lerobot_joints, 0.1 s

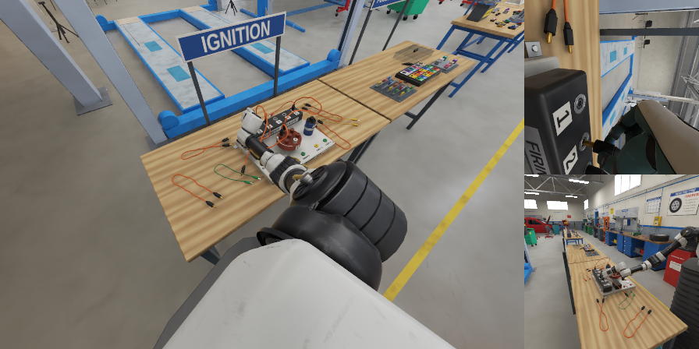R joints 25 31 54 -17 -35 -8, 529 -643 128, -1 -77 -64, 100 -2 0, 4, tips 18 33 124, 17 58 126, 7 45 62, -10 44 56, -22 42 51. Torso joints 445. Base. Head -52 55. Camera 36 -63 736, 35 -45 -82, -79 -61 0
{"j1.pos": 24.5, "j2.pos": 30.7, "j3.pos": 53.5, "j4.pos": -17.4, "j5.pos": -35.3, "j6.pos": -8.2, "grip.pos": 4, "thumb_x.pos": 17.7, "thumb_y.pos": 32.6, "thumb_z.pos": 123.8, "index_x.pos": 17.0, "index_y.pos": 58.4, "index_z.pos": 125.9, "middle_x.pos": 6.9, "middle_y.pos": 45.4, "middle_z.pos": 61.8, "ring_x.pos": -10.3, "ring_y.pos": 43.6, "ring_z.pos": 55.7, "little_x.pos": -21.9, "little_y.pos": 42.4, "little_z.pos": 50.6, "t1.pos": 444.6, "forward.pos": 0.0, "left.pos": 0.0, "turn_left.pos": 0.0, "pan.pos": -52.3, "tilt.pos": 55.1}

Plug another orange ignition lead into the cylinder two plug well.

{"j1.pos": 24.6, "j2.pos": 30.5, "j3.pos": 52.6, "j4.pos": -18.1, "j5.pos": -34.5, "j6.pos": -7.5, "grip.pos": 0, "thumb_x.pos": 20.4, "thumb_y.pos": 50.2, "thumb_z.pos": 117.9, "index_x.pos": 19.2, "index_y.pos": 40.2, "index_z.pos": 118.5, "middle_x.pos": 6.9, "middle_y.pos": 45.4, "middle_z.pos": 61.7, "ring_x.pos": -10.5, "ring_y.pos": 43.7, "ring_z.pos": 55.8, "little_x.pos": -21.4, "little_y.pos": 42.4, "little_z.pos": 50.6, "t1.pos": 444.6, "forward.pos": -0.1, "left.pos": -0.1, "turn_left.pos": 0.0, "pan.pos": -52.3, "tilt.pos": 55.1}
